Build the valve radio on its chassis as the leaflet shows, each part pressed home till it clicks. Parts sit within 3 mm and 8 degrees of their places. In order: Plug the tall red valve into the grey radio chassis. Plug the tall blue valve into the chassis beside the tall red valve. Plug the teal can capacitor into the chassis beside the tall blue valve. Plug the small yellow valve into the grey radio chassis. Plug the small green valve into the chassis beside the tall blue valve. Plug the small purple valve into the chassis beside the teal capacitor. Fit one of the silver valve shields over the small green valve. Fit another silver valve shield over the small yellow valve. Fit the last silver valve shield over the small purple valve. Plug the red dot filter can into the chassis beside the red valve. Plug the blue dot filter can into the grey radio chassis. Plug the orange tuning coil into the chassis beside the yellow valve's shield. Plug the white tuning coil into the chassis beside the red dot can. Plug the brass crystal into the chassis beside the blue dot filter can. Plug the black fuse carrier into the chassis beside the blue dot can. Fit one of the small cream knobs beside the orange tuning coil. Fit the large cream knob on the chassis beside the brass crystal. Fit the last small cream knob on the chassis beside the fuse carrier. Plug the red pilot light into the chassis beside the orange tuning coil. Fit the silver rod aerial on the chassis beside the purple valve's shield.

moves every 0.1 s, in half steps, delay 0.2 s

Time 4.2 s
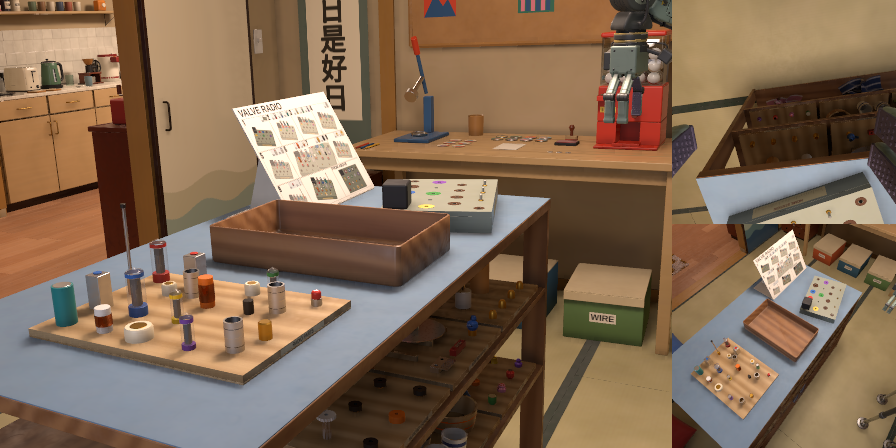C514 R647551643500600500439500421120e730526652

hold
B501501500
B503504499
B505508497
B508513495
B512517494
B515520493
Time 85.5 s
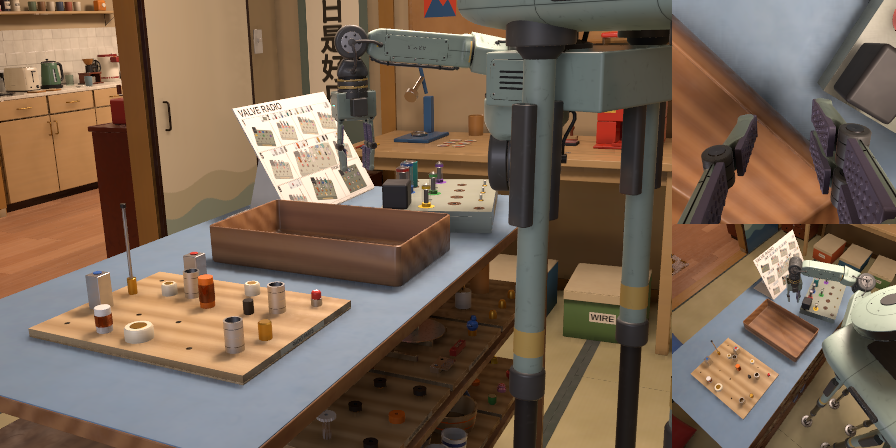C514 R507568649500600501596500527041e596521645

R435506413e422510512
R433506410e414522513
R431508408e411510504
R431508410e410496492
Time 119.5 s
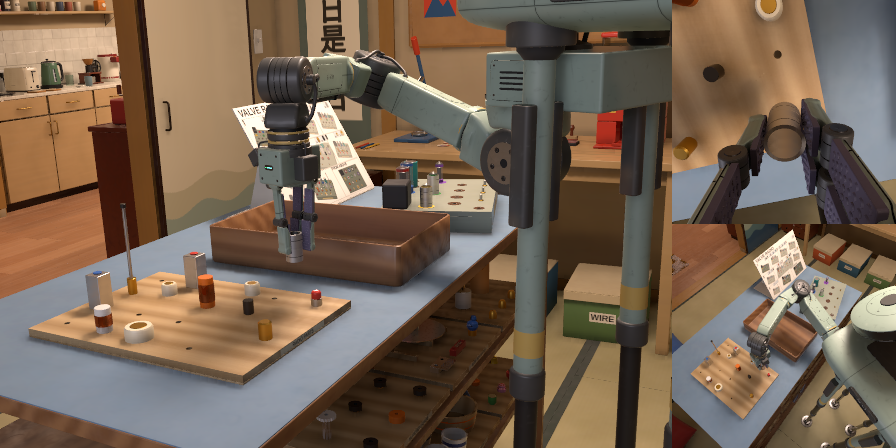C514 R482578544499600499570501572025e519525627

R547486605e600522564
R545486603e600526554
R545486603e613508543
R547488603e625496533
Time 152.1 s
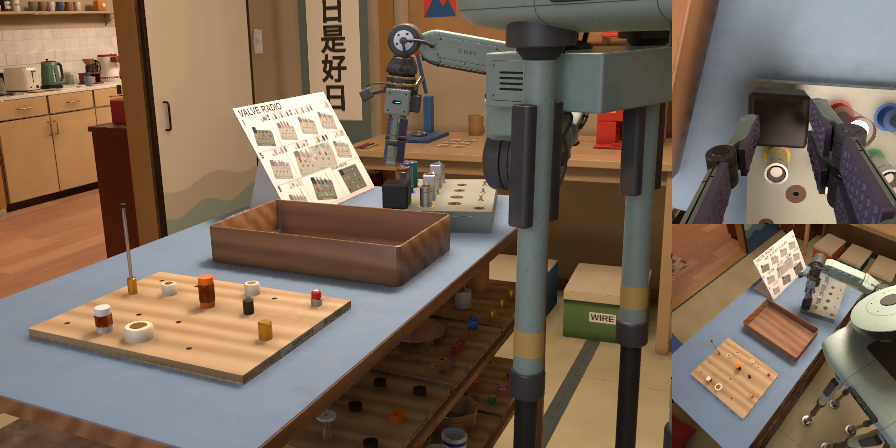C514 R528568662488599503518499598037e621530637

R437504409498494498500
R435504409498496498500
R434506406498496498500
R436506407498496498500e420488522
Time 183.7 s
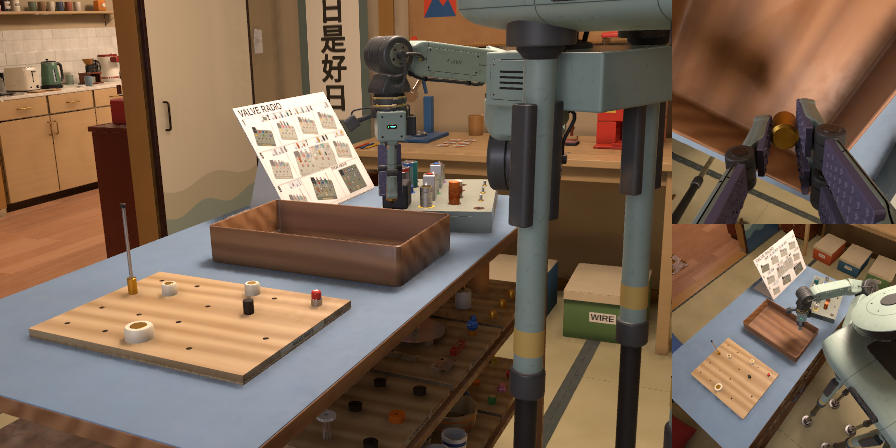C514 R525574609499600499498501600018e604530646

R552494598e575486451
R552494598e560496460
R550494595e547490462
R548496595e539486465
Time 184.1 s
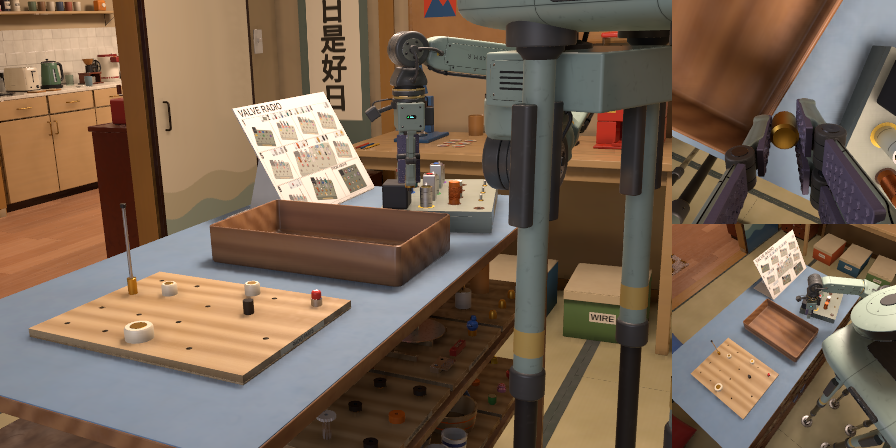C514 R536572630500600499498501600018e623530636

R550498597e530496474
R550498597
R552500598e516500486
R550502597e510484485
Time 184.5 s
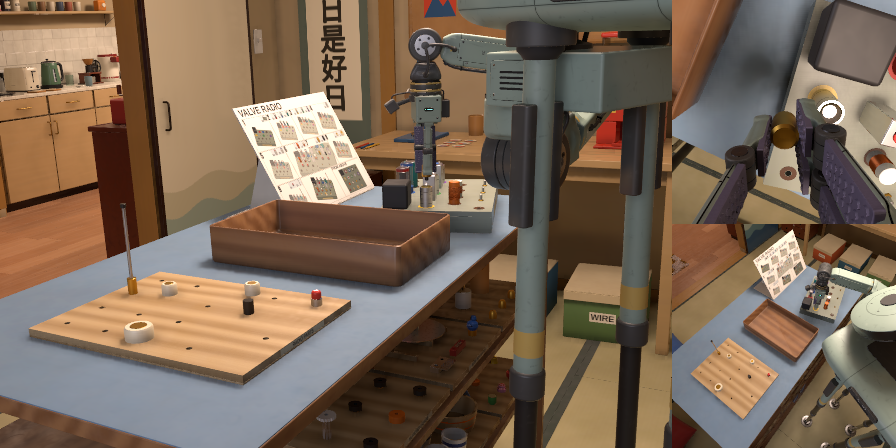C514 R547571651500600499498501600018e632529629

R550502597e503488492
R550506597
R550510597
R548516597
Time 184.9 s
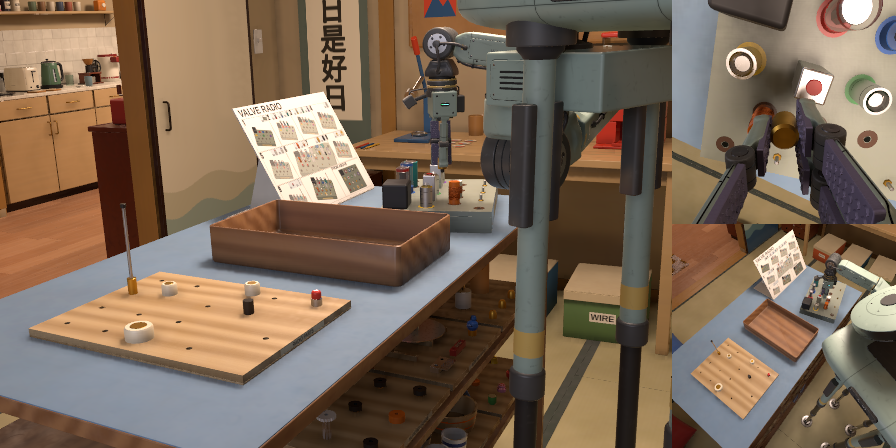C514 R558572671500600499498501600018e635528627

R544528591
R538540578
R524544550
R509542523
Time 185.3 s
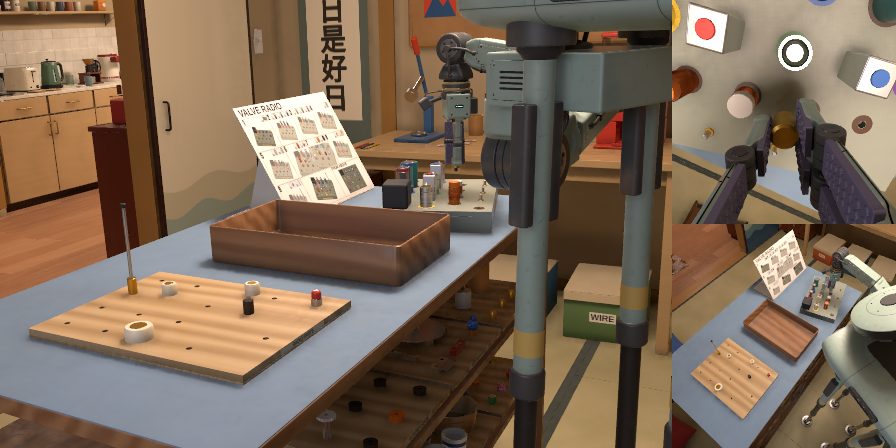C514 R568576691499600499498501600018e633532630

R499526506
hold
hold
R498514500
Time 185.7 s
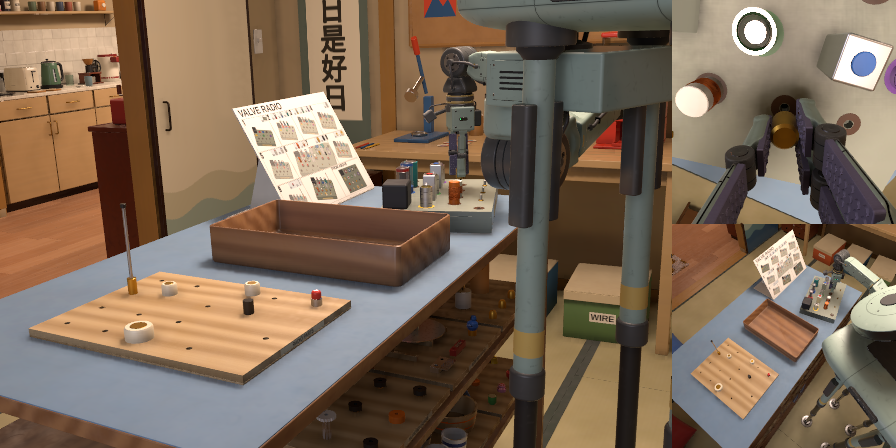C514 R571583696500600500498500600018e633536631

R496528501
R498530502
R498522500
R500522498
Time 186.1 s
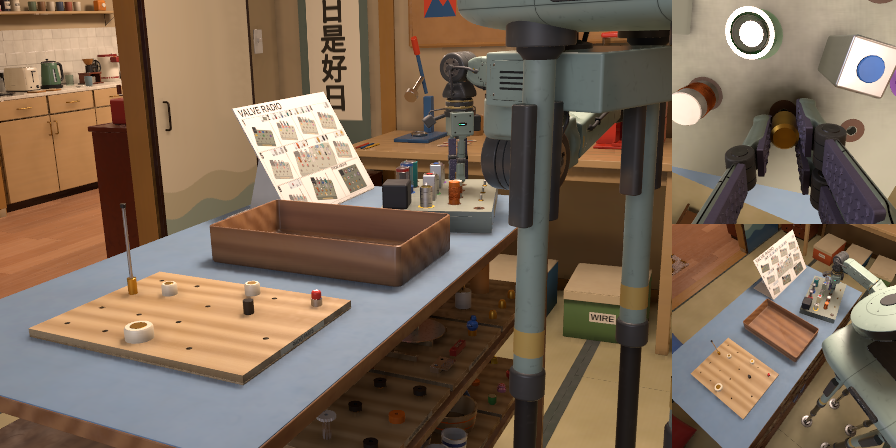C514 R570587696500600500498500600018e633537631

R500524500
R500518500
hold
hold
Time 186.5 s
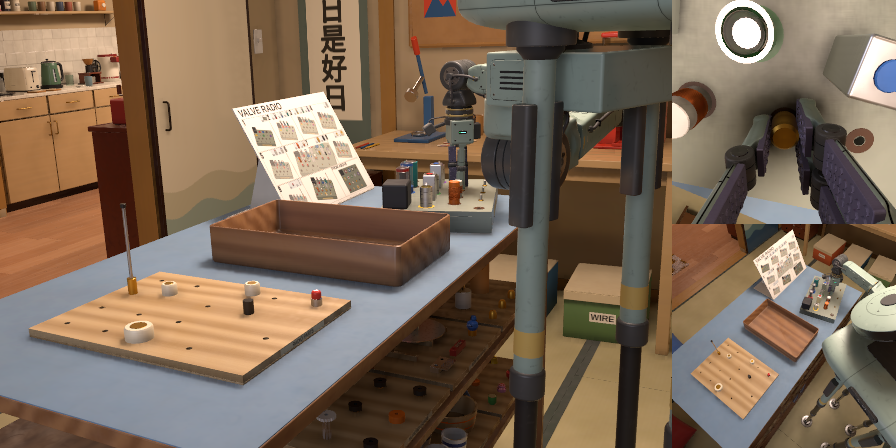C514 R571590696500600500498500600018e633539631

R498504500
R500498500
R500496500
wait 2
R500496500500500500514
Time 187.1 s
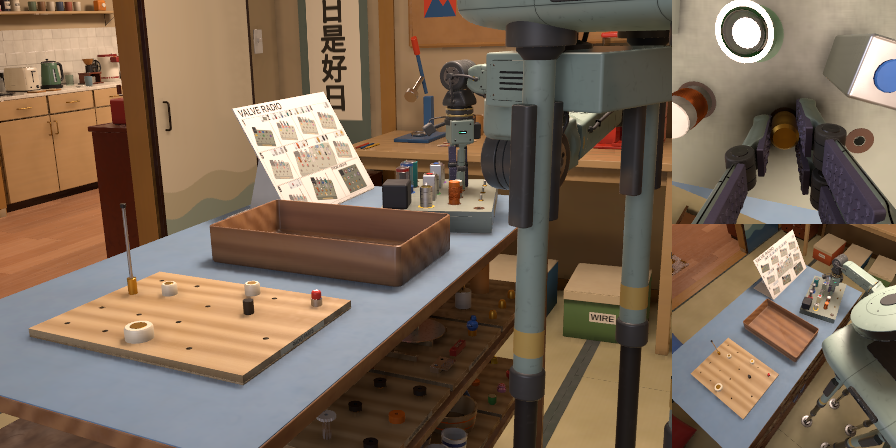C514 R571590696500600500498500600018e634539631

hold
hold
hold
hold
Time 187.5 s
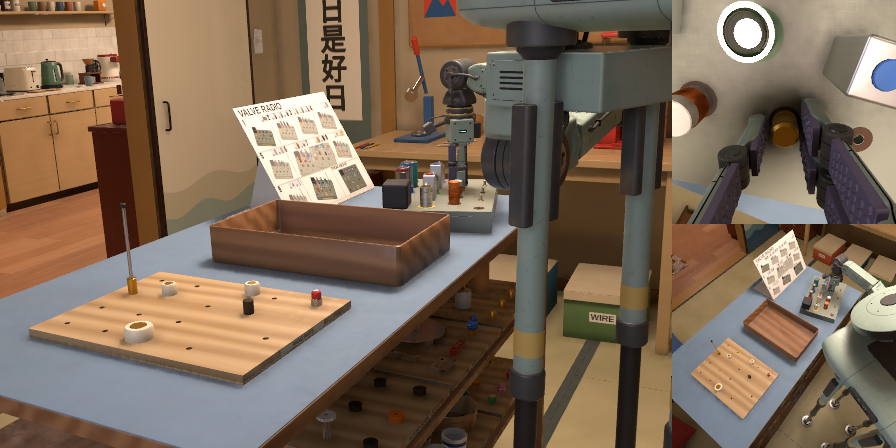C514 R571590696500600500498500600029e633539631

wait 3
R500484500
R496464497
R488446482
R476438465
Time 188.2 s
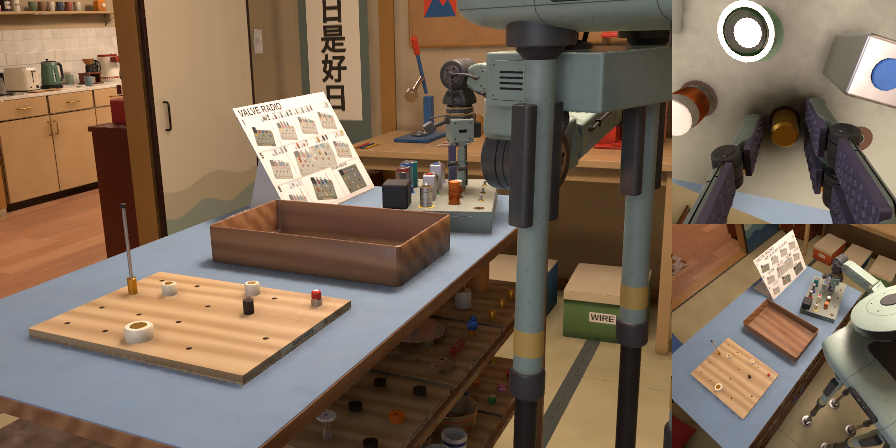C514 R571589696500600500498500600032e633539631

R462448440500498500500
R448460420500496500500
R441474411498496500500
R437484409498496500500
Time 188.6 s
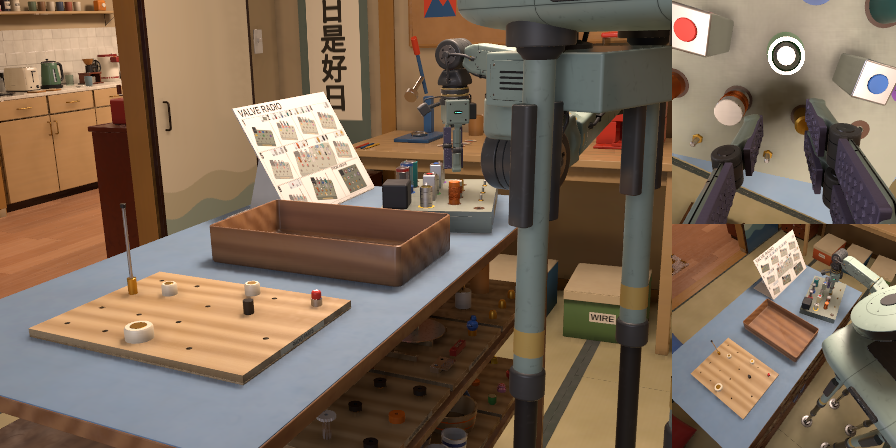C514 R566577688500600501498499600032e633532630

R436490407498496500500
R438494407498496500500
R438498405498496500500
R438500405498496502500
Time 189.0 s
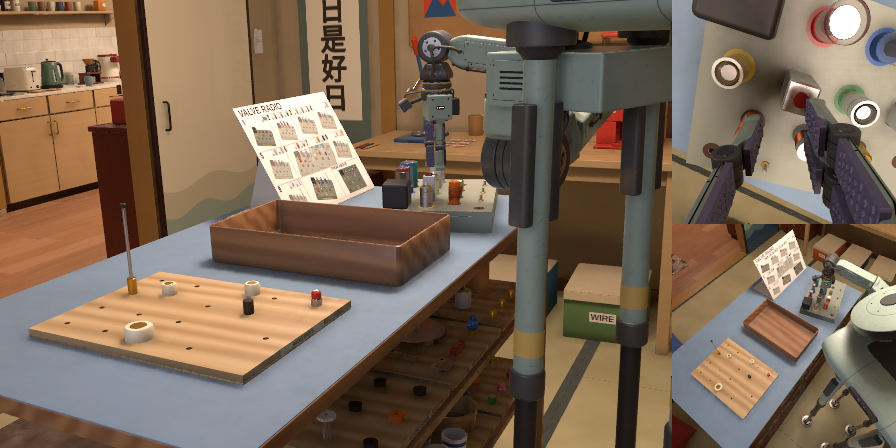C514 R553573669500600501495499600032e632528629

R437500409498496502500
R437502409498494502500
R438504407
R438506407498496500500
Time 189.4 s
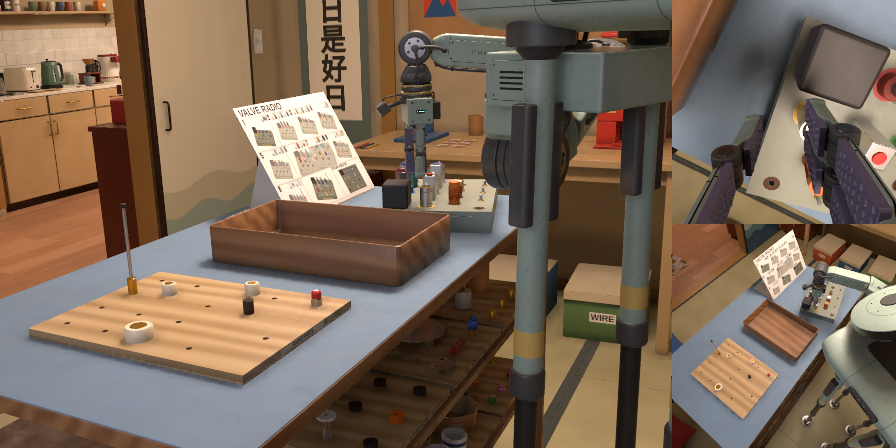C514 R540572649500600501492499600032e627524631

R438506407498496500500e434506542
R438508407500494502500e428510543
R436510405e419498536
R438508407498496502500e406506538
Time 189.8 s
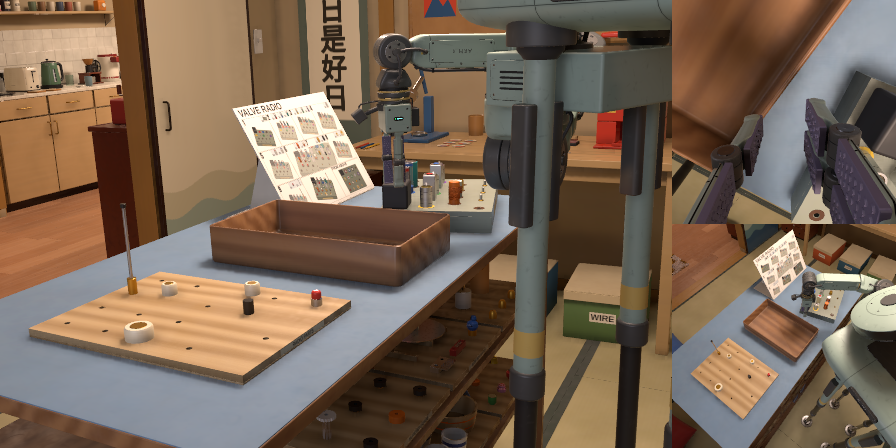C514 R527573630501600501489500599032e616520637

R436508405498494500500e394508538
R437510411e387516533
R438510407498496502500e381506518
R440510407498496502500e379510512
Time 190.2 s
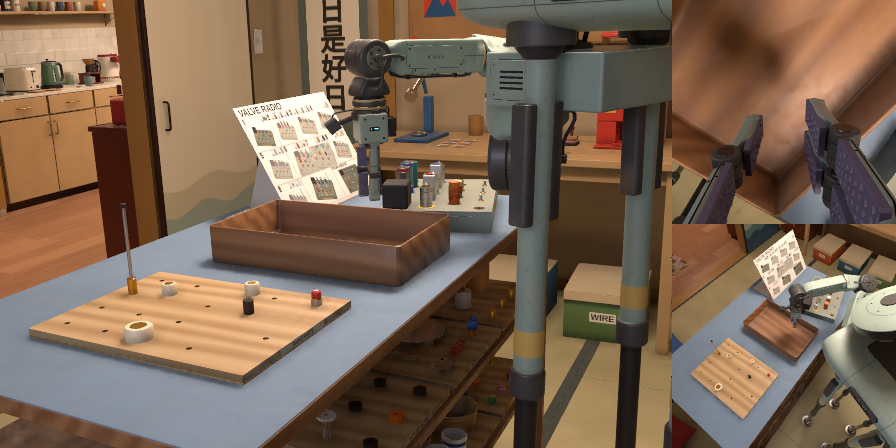C514 R513575609500600501485499599032e596521645

R439510409500496502500e374510503
R438512407500496502500e374500489
R438510407500494502500e374504479
R438510407498494500500e372516473
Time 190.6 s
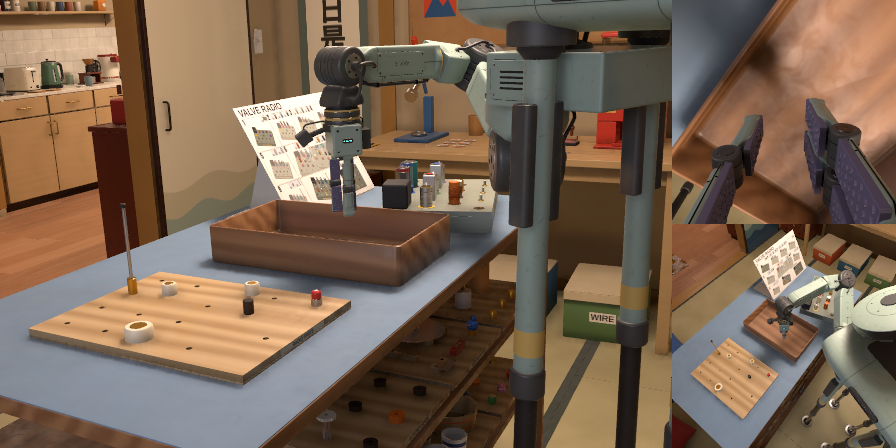C514 R501578590500600501482500598032e569523647

R437512409498496500500e380510462
R439514409500496502500e392496449
R438514407500496502500
R436514407500496502500
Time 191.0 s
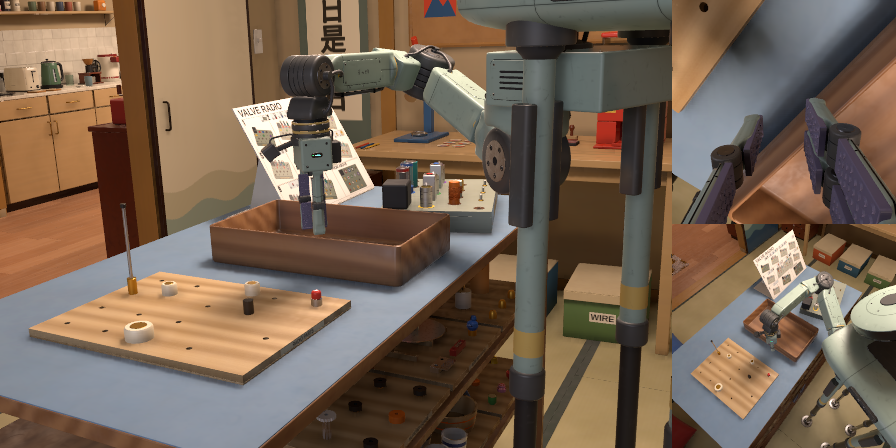C514 R487580570501600500478500598032e542524641

R437516409498496502500
R439520409498496502500
R439524413500496502500
R444528420500496502500
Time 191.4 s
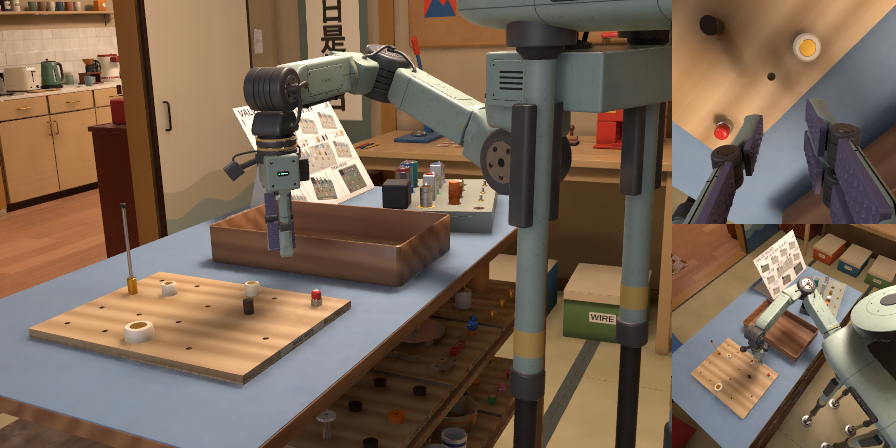C514 R474583550501600500475500597032e521522627

R459534444
R478536471
R489524490
hold
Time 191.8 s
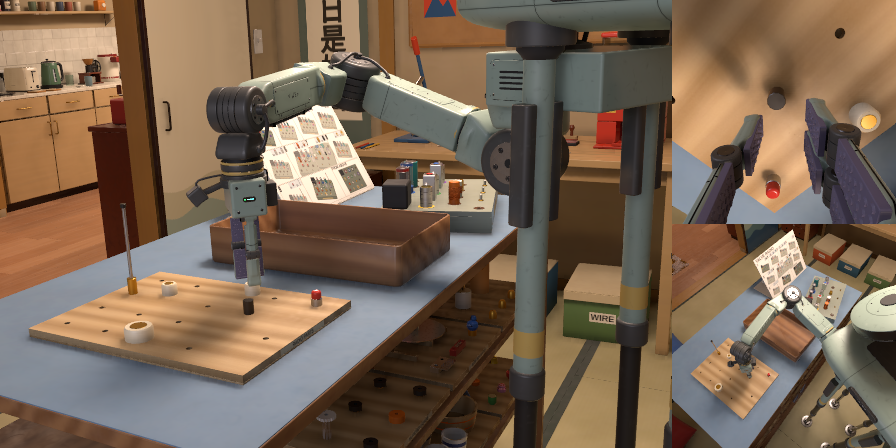C514 R464589533501600501473500596032e506525612

hold
R500500500
R500502500
R500518500
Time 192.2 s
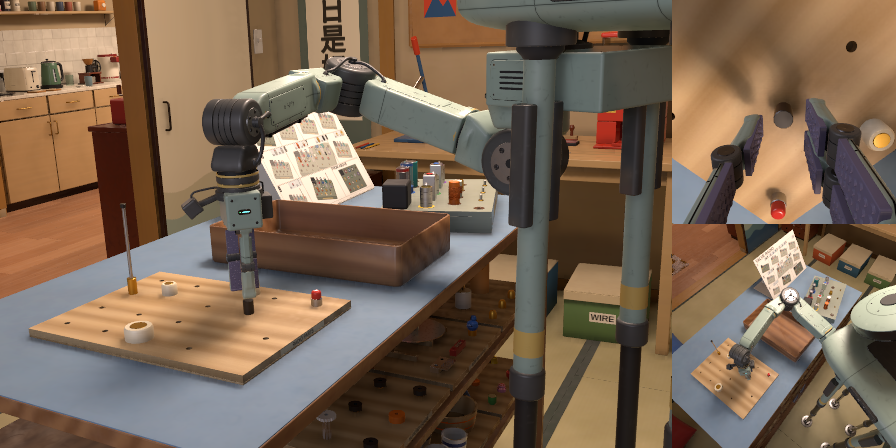C514 R462592532500600500473500596032e505526611

R500532498500500500492
R500536498
R502528500
R502514500
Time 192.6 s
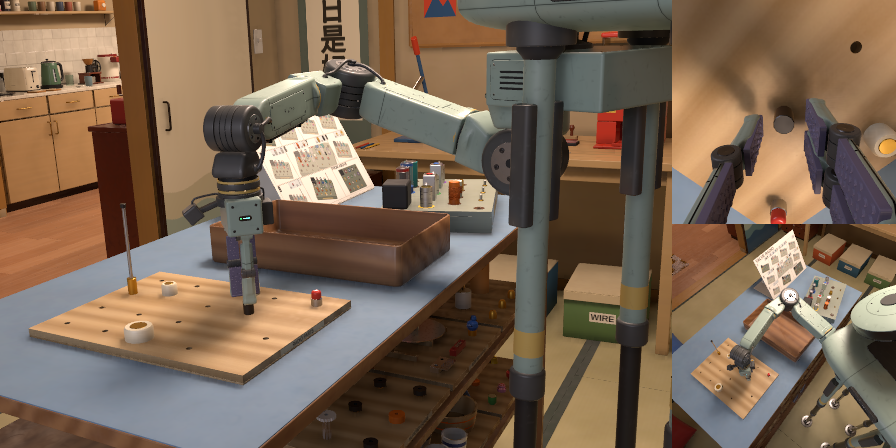C514 R462596532500600500473500596031e504528611

hold
hold
R500500500500500500476
hold
hold
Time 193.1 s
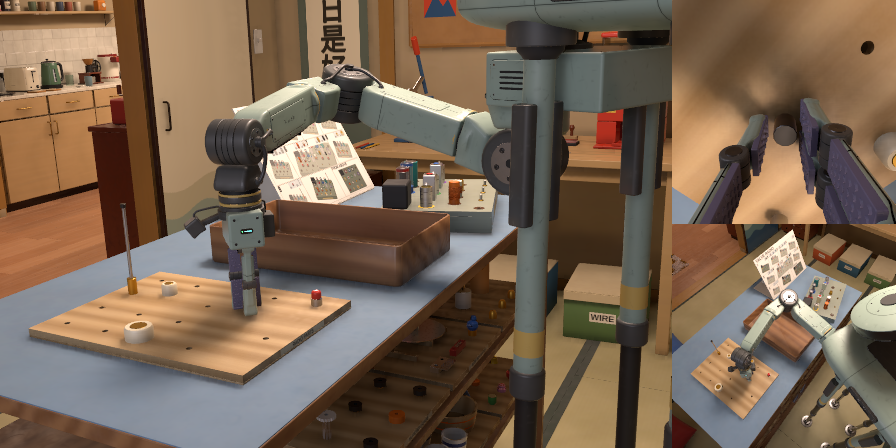C514 R462600532500600500473500596024e504529611

hold
hold
hold
hold
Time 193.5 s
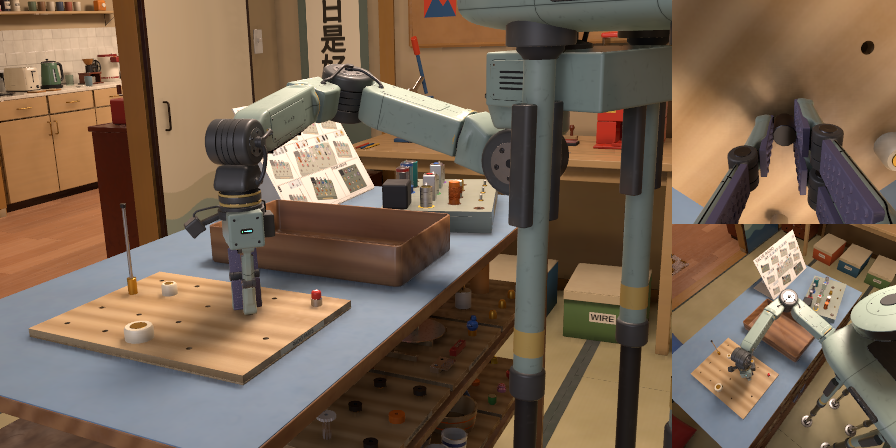C514 R462600532500600500473500596015e504529611

hold
R500474500
R501450504
R510442517
R523452537500500500500
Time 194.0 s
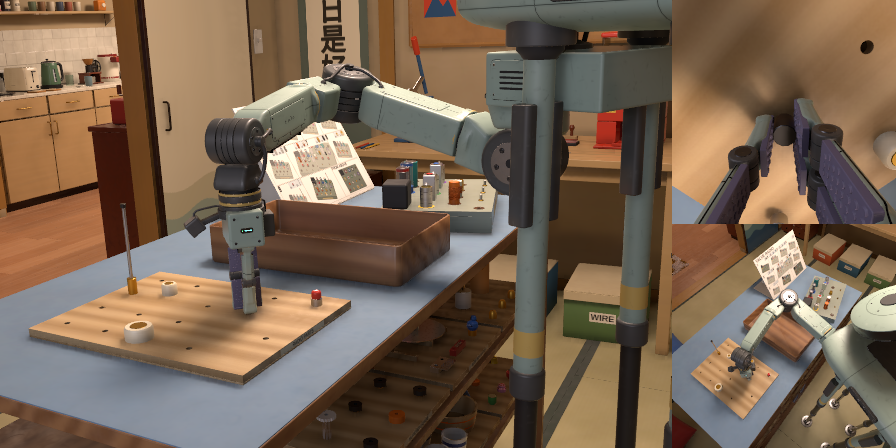C514 R462598532500600500473500596015e504529611

R538458562e551486555
R550464581
R555472588
R557476590
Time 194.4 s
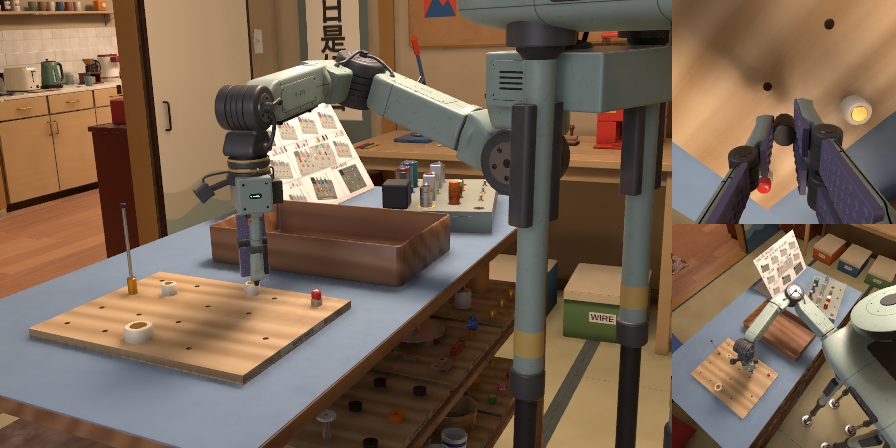C514 R467587539499600500473500596015e511524618

R556480592
R558482594
R557484590
R557486590
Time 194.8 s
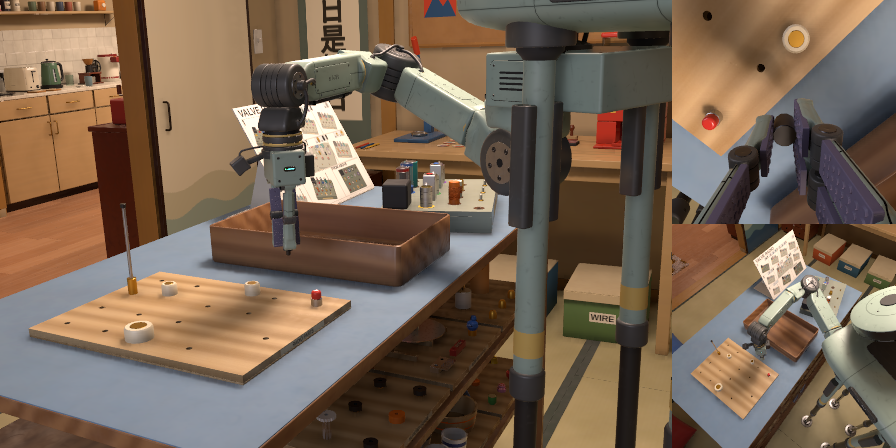C514 R479581559499600500473500596015e530522634

R558488592e601522546
R558488592e602528540
R557488590
R557490590
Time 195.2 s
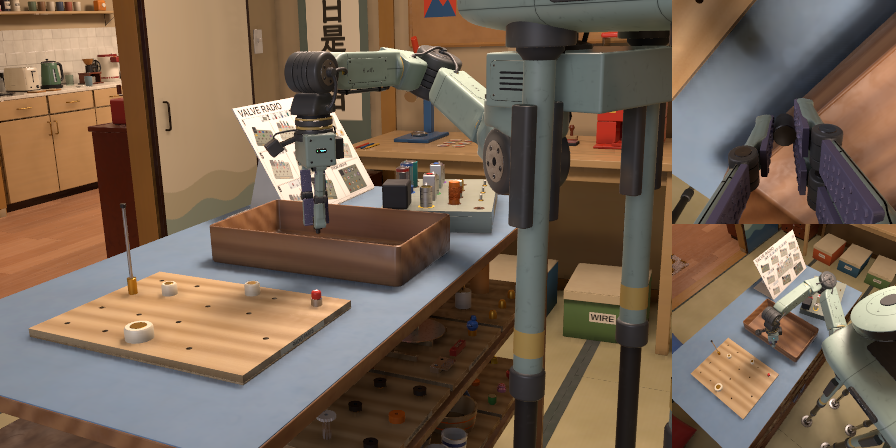C514 R491578578499600500473500596015e552525645

R556490592
R556490592e615500499
R558490592e616498491
R560490593e614492481
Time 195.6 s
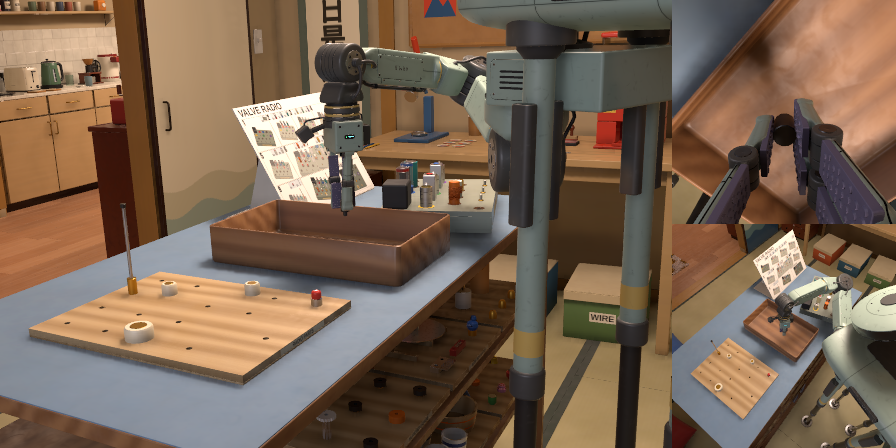C514 R503576597499600500473500596015e575531651

R558492594e606490474
R556492592e593496472
R556492592e587492467
R556492592e577492466
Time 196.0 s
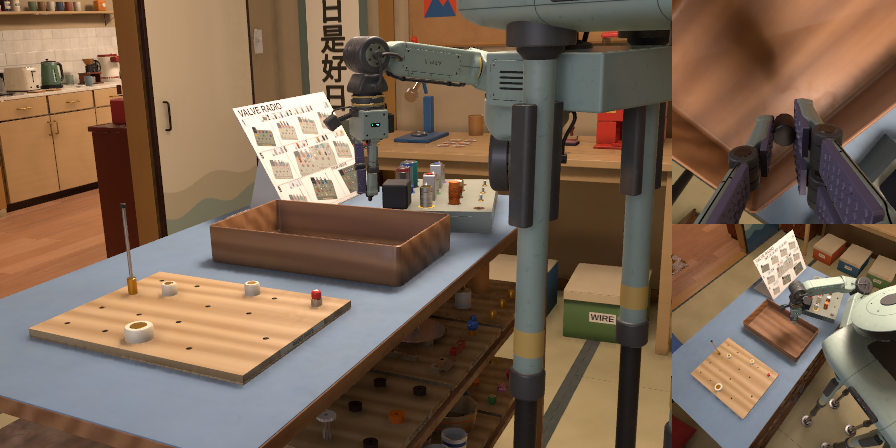C514 R516574617500600500473500596015e600530647

R556492592e568484463
R556494592e559486463
R558494592e548498470
R559494591
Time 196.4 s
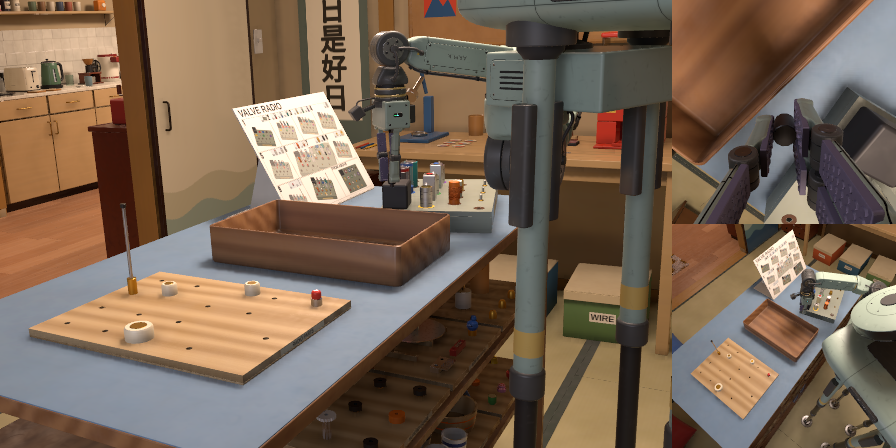C514 R528572637500600499473500596015e617529640

R556496592e533498478
R556498592e525480475
R558498594
R558498594
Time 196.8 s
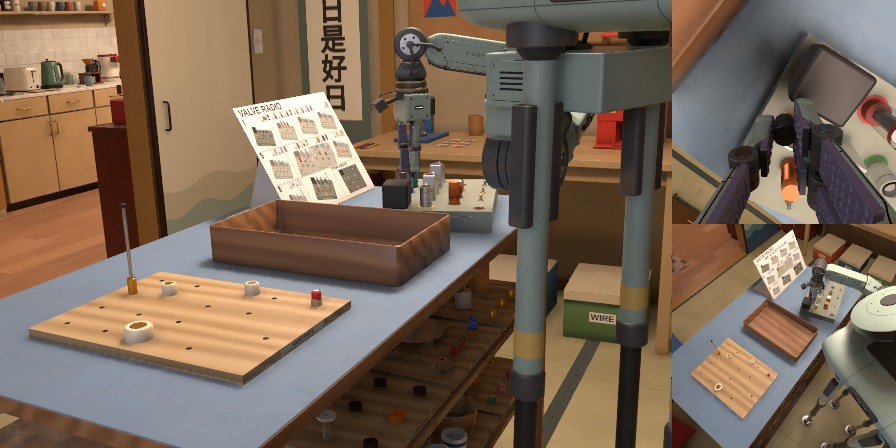C514 R540571657500600499473501596015e626529634

R558500594
R556502592
R555506590
R554508592
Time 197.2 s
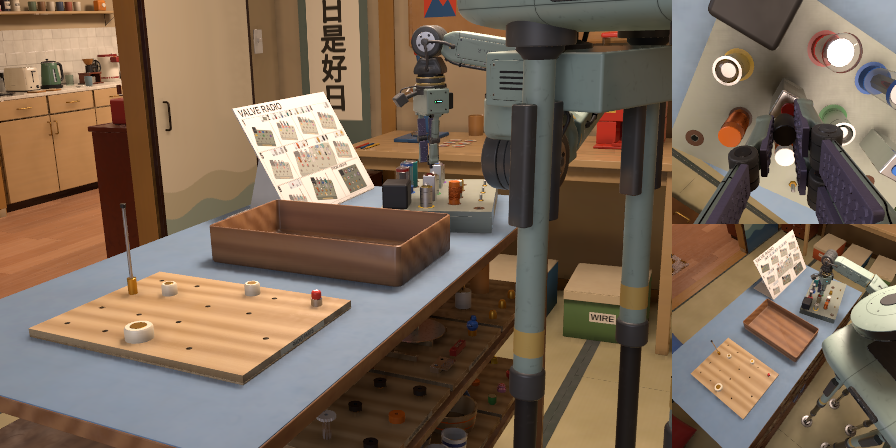C514 R553570677500600499473501596015e629529632

R556514592
R555520590
R549532583
R543542572
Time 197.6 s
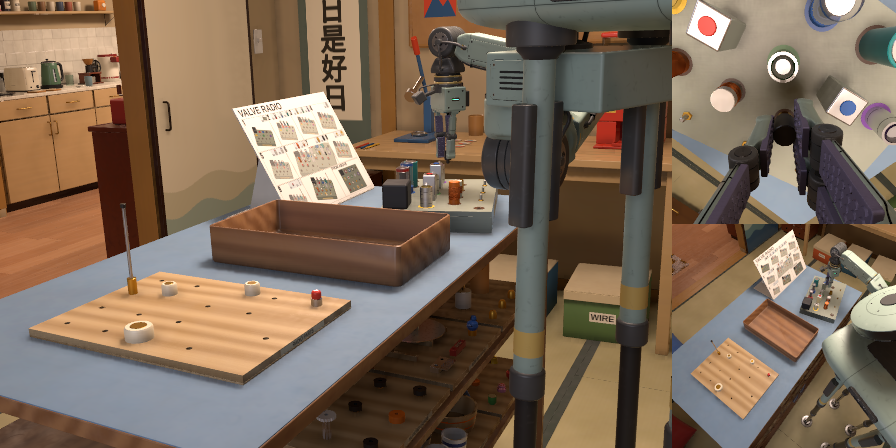C514 R565572696500600499473501596015e627532634

R526550548
R507544521
R499528504
hold
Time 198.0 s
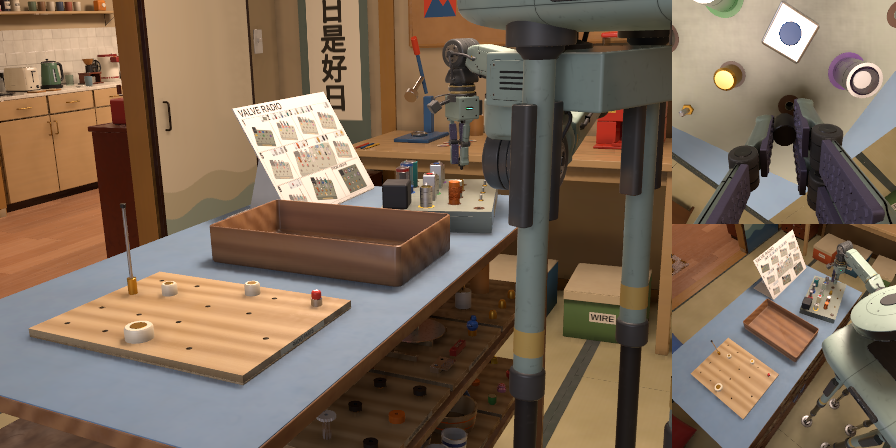C514 R575580711500600499473501596015e624536638

hold
hold
R498514502
R498526502
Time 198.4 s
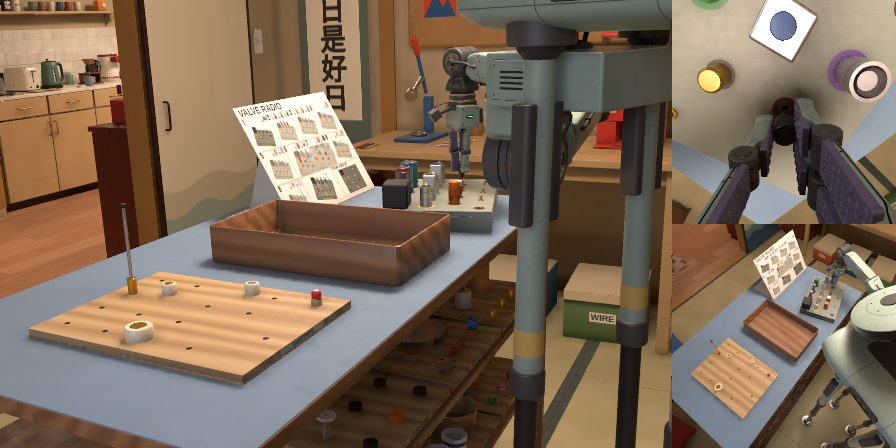C514 R575584711500600500473500596015e625538638

R498528500
R500524500
R500522500
R500524500
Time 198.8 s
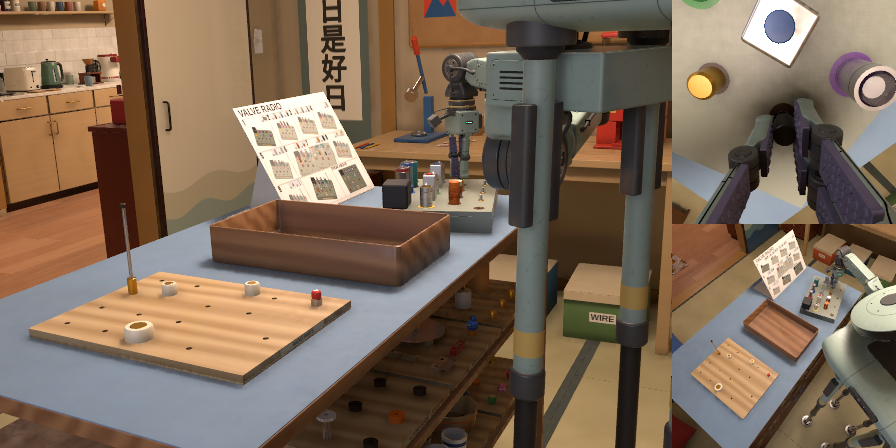C514 R574588712500600500473500596015e625540638

R500516500
hold
hold
R500504500
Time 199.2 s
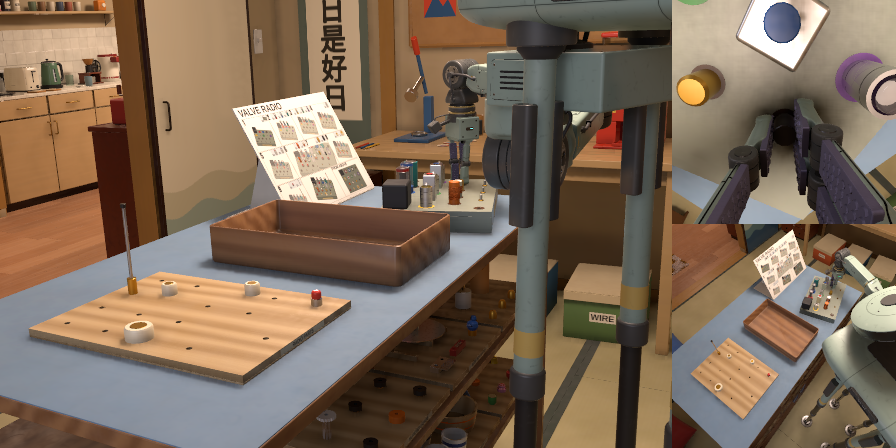C514 R575591711500600501473500596015e626542638

R500500500
R500498500
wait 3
R500498500500500500514
hold
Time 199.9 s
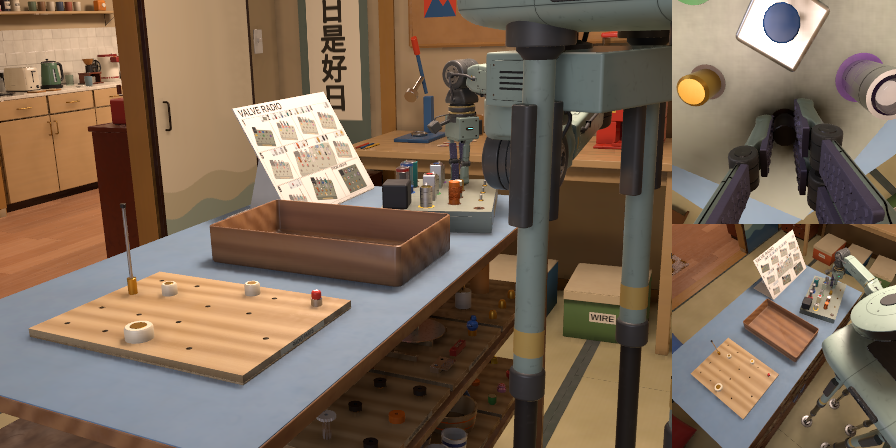C514 R575591711500600500473500596015e626542638

hold
hold
hold
hold
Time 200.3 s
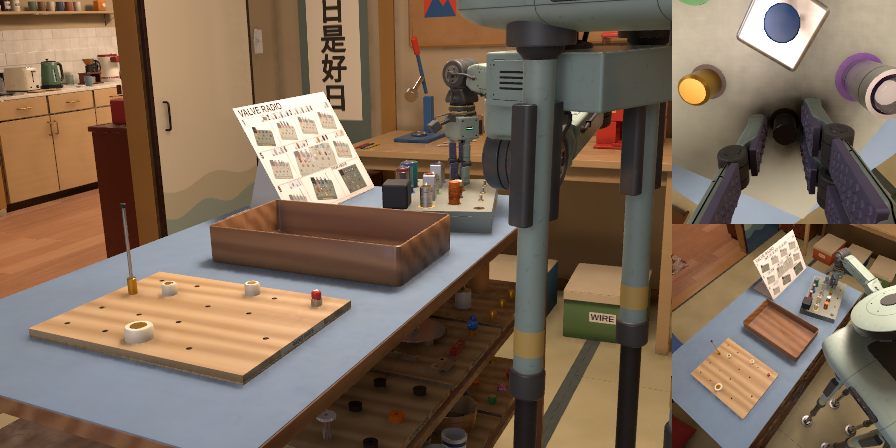C514 R575590711500600500473500596029e626541638

R500484500
R498466498
R487438488
R475422475500500500511
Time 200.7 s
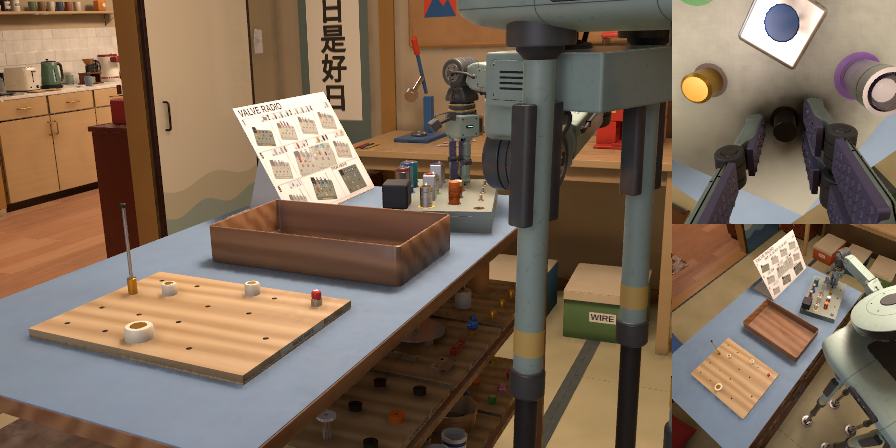C514 R575588711500600500473500596029e625541638

R457422456500498500500
R441440440
R431460430498496500500
R427474426498496500500
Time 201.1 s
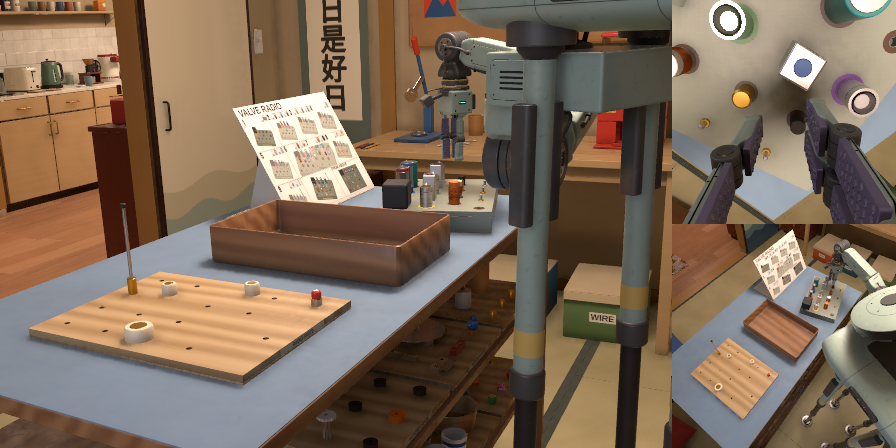C514 R568573704500600501472499596036e624533637

R426486422498496500500
R424494419500496500500
R422498421500496502500
R422502421498496502500
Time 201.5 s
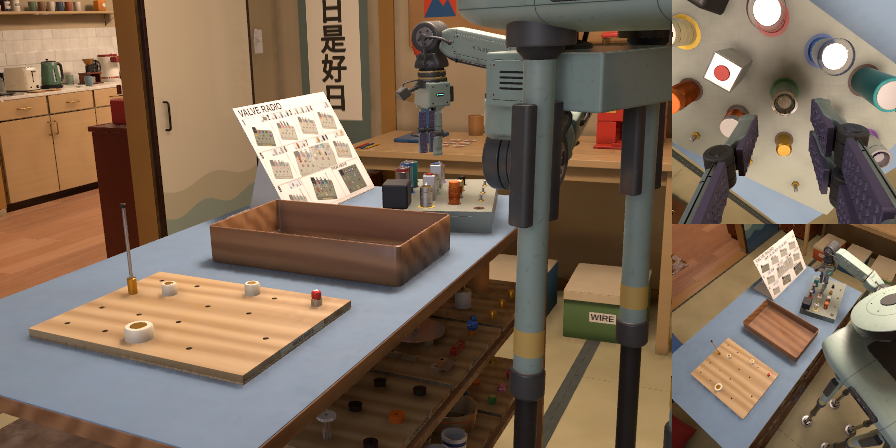C514 R552568688501600501470500595040e623529636

R421506423498496502500
R422508421498496500500
R424510421498496500500
R422510421498496502500
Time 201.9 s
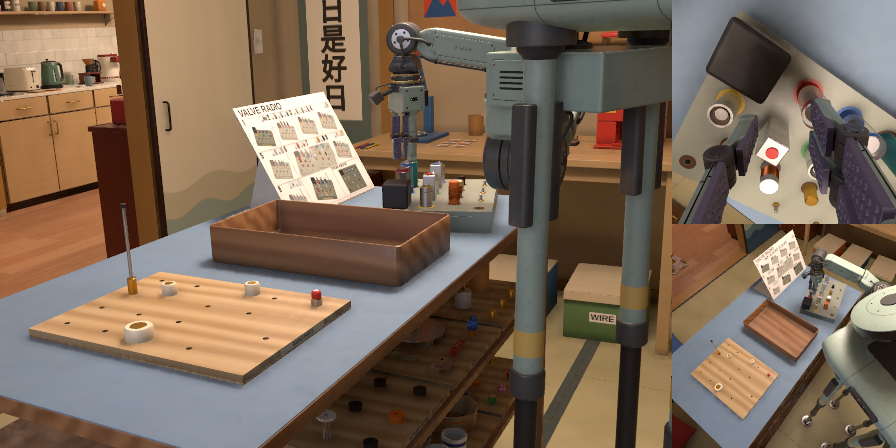C514 R536568672500600501467499594040e619526638

R422508421500494502500
R424508421
R422508421498496502500
R423508423498496500500
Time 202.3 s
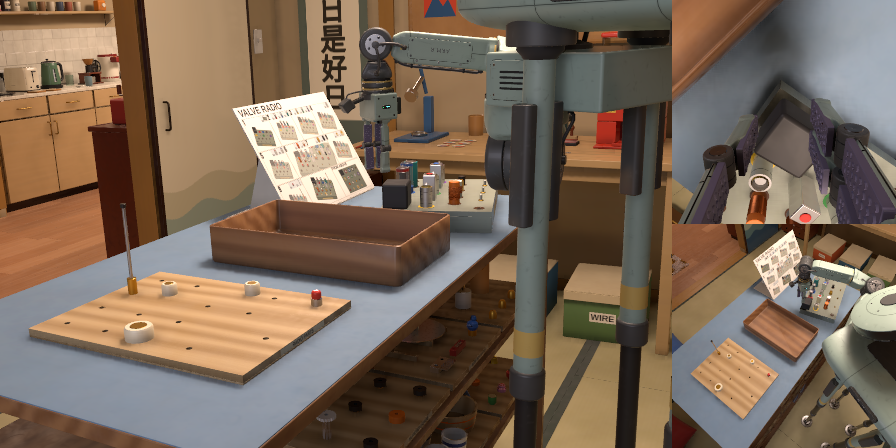C514 R520570655500600501464499593040e609524642

R422508421500496500500
R426508422500496502500
R424508421498496502500
R424508421498496502500e407518516
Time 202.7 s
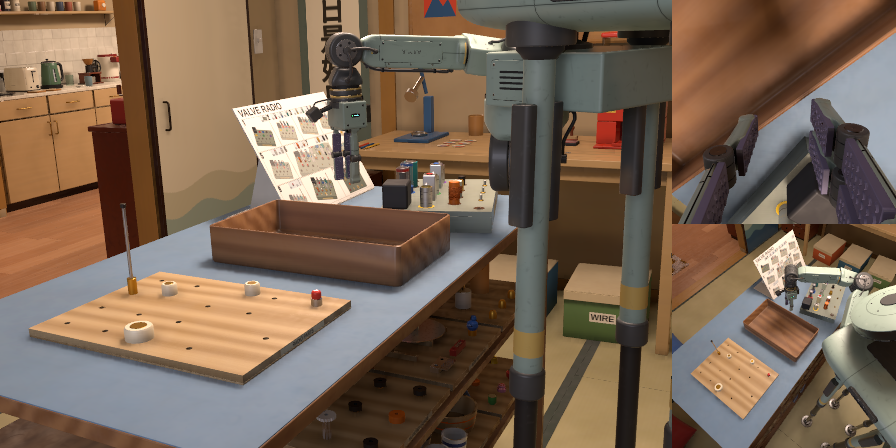C514 R503572638501600501461500592040e594521645

R425508424500496502500e405524514
R423510423500496502500e405508501
R423510423500496500500e405492489
R424510421500496500500e403498485
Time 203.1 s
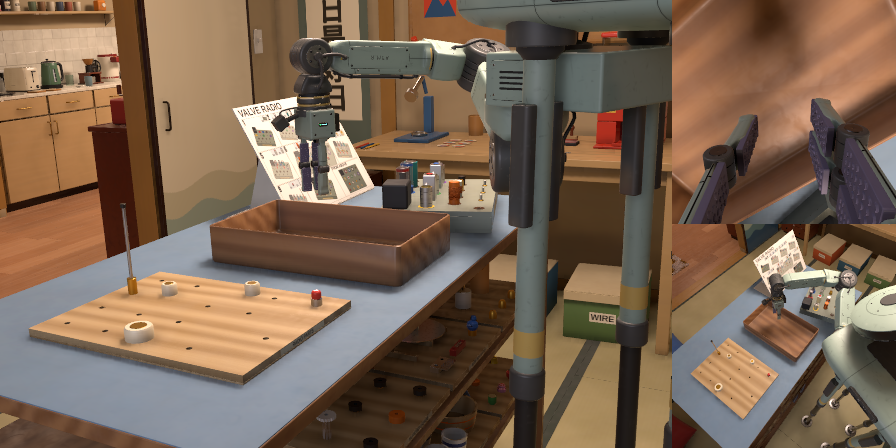C514 R487574621500600500458500591040e575522648

R424510421500496502500e404498479
R424512421500496502500
R424512421500496502500
R425512424500496502500
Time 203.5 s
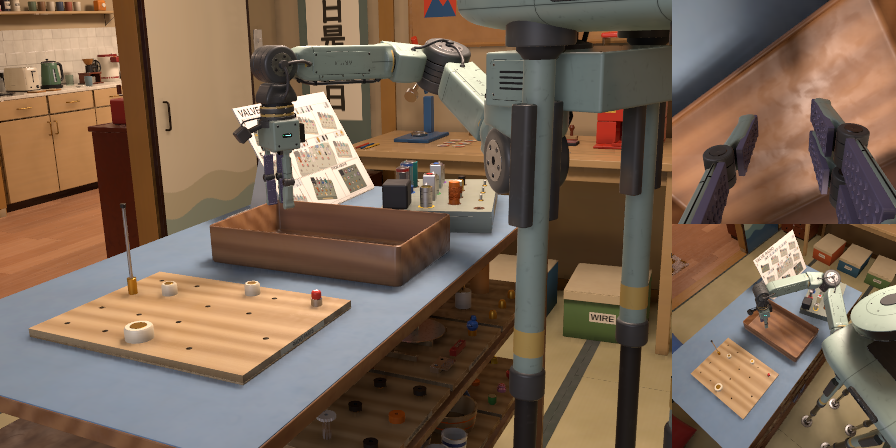C514 R470576604501600500456500590040e554521644

R425512425500496502500
R423514423500496502500
R423516423500496502500
R424518421500496502500
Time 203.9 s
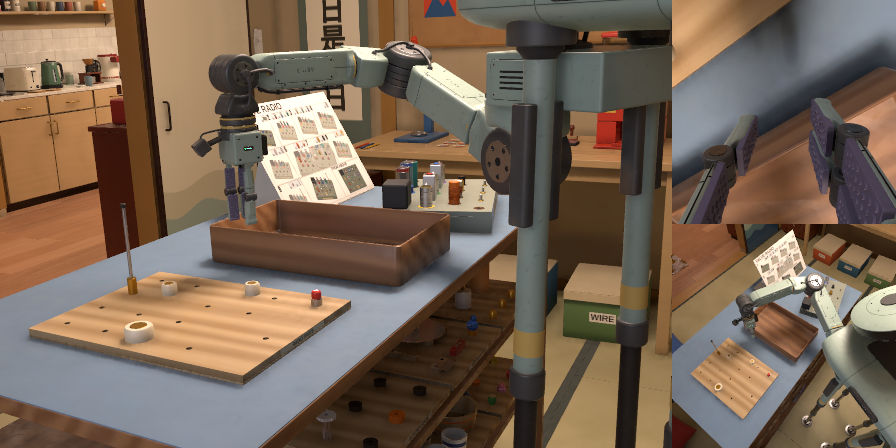C514 R454579588501600500453500588040e534521636

R424522421500496502500
R423526423500496502500
R427530428500496502500
R434536435500496502500
